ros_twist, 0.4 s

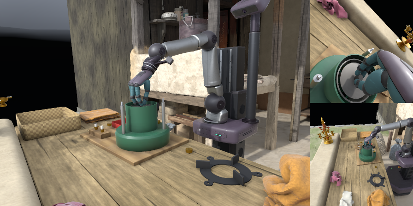R 569 -18 184, 0 -1 -100, 100 4 0, 7, tips 15 34 124, 24 55 125, 7 58 125, -9 40 61, -21 40 55. Base. Camera 1095 676 347, -64 -74 -19, -75 66 -4

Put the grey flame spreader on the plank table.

twist: {linear: {x: 0.008, y: 0.048, z: 0.118}, angular: {x: -0.01, y: -0.01, z: 0.06}}
gripper: {position: 0.000}
thumb: {thumb_x: 0.000, thumb_y: 0.003, thumb_z: -0.001}
index: {index_x: 0.000, index_y: -0.004, index_z: -0.001}
middle: {middle_x: 0.000, middle_y: 0.000, middle_z: 0.000}
ring: {ring_x: -0.001, ring_y: 0.001, ring_z: -0.007}
little: {little_x: -0.002, little_y: 0.000, little_z: -0.005}
cmd_vel: {linear: {x: 0.000, y: 0.000}, angular: {z: 0.000}}
